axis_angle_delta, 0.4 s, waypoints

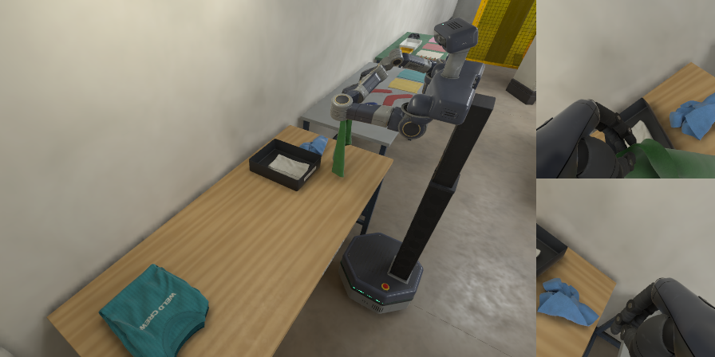R 457 -289 1267, 9 0 -100, 100 1 9, 0, tips 16 52 117, 24 45 123, 5 48 122, -10 42 57, -22 41 52. L 456 -49 1260, 9 0 -100, -100 -1 -9, 4, tips 13 -40 122, 23 -60 125, 6 -57 125, -10 -43 56, -22 -42 51. Base. Camera -40 1423 1987, 44 -63 -64, -82 -57 0

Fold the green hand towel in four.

right position: 0.1 0.0 3.7; rotation: 0.79 -0.58 0.19 0.1; gripper: 0.1; thumb: -0.3 -1.4 0.5; index: 0.1 0.5 0.2; middle: 0.1 0.5 0.3; ring: -0.1 0.1 -0.2; little: 0.0 0.1 -0.1
left position: 0.0 -0.1 3.7; rotation: -0.15 0.94 -0.31 0.5; gripper: 0.0; thumb: 0.3 -1.1 -0.4; index: -0.1 0.8 -0.3; middle: 0.0 0.7 -0.3; ring: 0.0 0.0 0.0; little: 0.1 0.1 0.1
base: 0.0 0.0 0.0
